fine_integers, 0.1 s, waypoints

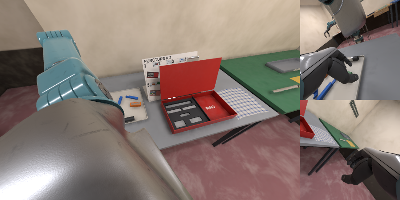R 540 -251 174, 34 3 -94, 94 9 34, 37, tips 15 21 124, 21 73 125, 4 73 125. L 17 580 76, -16 -27 -95, -34 92 -20, 20, tips 16 -23 125, 15 -71 126, 7 -44 74. Base. Head 57 49. Camera 103 65 581, 36 55 -75, 84 -54 0
54004,-25147,17426,19358,21385,3767,3688,1531,2081,12392,2105,7287,12509,417,7252,12507,1734,57986,7613,4760,-28740,3604,1972,1560,-2262,12475,1541,-7070,12558,664,-4398,7424,0,0,0,9945,8532

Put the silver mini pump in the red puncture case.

54058,-25072,17379,19358,21381,3763,3721,1543,2061,12394,2102,7307,12512,420,7271,12513,1661,58059,5957,4771,-28684,3512,1962,1549,-2288,12473,1530,-7088,12561,662,-4304,7430,-2,13,-4,9774,8501
